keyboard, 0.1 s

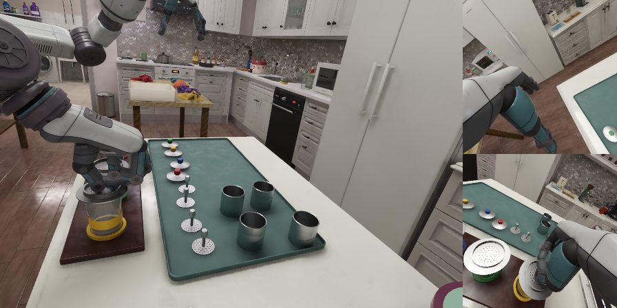R -174 256 391, 1 99 13, 94 -6 35, 0, tips 24 48 133, 28 65 136, 9 56 78. L -182 -30 993, 0 100 0, -92 0 -38, 119, tips 22 14 152, 30 -130 154, 6 -130 154. Camera 353, 4 39 92, 99 -11 0

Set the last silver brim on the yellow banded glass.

R> f2
